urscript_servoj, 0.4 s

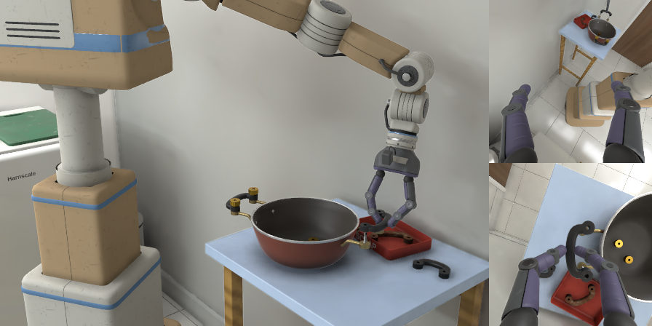R joints 45 61 146 29 67 23 95, 21 -701 930, -34 10 -94, 26 97 1, 11, tips 0 -14 146, 0 13 146. L joints 55 37 -44 101 -81 10 152, 360 96 1158, -9 -74 -66, -98 -5 19, 126, tips 0 75 146, 0 -74 147. Torso joints 701. Base. Camera -1151 -808 1459, 89 31 -33, 33 -94 -1
servoj([0.7809, 1.0573, 2.5542, 0.4992, 1.1717, 0.3981, 1.6597]) # right
rq_move(233) # right
set_thumb([0.000, -0.014, 0.146]) # right
set_index([0.000, 0.013, 0.146]) # right
servoj([0.9610, 0.6409, -0.7640, 1.7683, -1.4206, 0.1797, 2.6570]) # left
rq_move(0) # left
set_thumb([0.000, 0.075, 0.146]) # left
set_index([0.000, -0.074, 0.147]) # left
set_torso([0.701])
set_base([0.000, 0.000, 0.0000])

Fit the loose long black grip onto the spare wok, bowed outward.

servoj([0.7901, 1.0603, 2.5667, 0.5108, 1.1582, 0.4096, 1.6406]) # right
rq_move(255) # right
set_thumb([0.000, -0.007, 0.143]) # right
set_index([0.000, 0.001, 0.141]) # right
servoj([0.9591, 0.6362, -0.7561, 1.7668, -1.4284, 0.1759, 2.6569]) # left
set_torso([0.699])
set_base([0.000, 0.000, 0.0003])
